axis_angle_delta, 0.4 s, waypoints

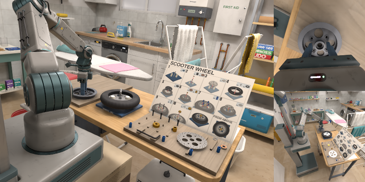R 500 288 40, -1 0 -100, 84 54 -1, 48. Base. Camera -304 -491 482, 82 45 -35, 51 -85 10

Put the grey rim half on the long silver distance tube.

position: 0.0 0.0 0.0; gripper: 1.1
base: 0.0 0.0 0.0
